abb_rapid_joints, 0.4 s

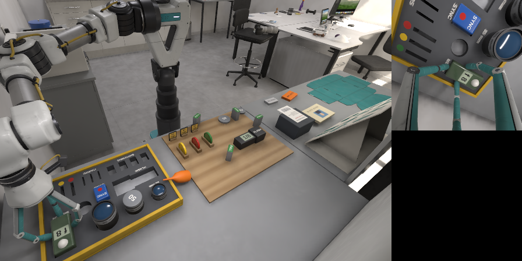R joints 76 65 -73 74 83 -86 6, 604 -586 49, 4 1 -100, 100 5 4, 50, tips 0 -29 199, 27 17 199, -29 17 200. Torso joints 317. Base. Camera 979 -419 598, -63 41 -65, 51 86 5
MoveAbsJ [76.1,65.0,-73.4,74.5,82.6,-86.3,5.9], vmax, fine, tool0;
g_MoveTo 50.5;
Set_thumb [0.0,-29.3,198.7];
Set_index [27.3,17.4,199.3];
Set_middle [-28.6,16.8,199.7];
Set_torso [316.6];
Set_base [0.0,0.0,0.0];

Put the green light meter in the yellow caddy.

MoveAbsJ [78.6,65.3,-72.2,75.1,82.7,-89.9,6.0], vmax, fine, tool0;
g_MoveTo 58.3;
Set_thumb [0.0,-34.1,198.6];
Set_index [31.1,19.8,199.4];
Set_middle [-32.6,19.3,199.7];
Set_base [0.0,-0.1,0.0];
